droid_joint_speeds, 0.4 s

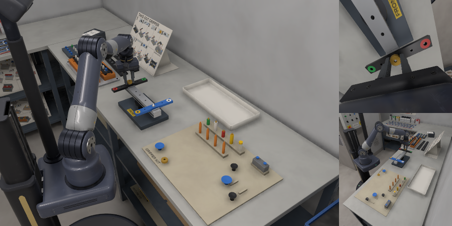R joints -59 47 56 0 76 145, 356 488 129, 0 0 -100, -100 -7 0, 27. Torso joints 486. Camera 144 -961 972, 23 77 -59, 95 -30 -3

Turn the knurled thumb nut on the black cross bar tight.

[0.00, 0.01, -0.01, -0.01, 0.02, 0.87, 1.00, 0.000]
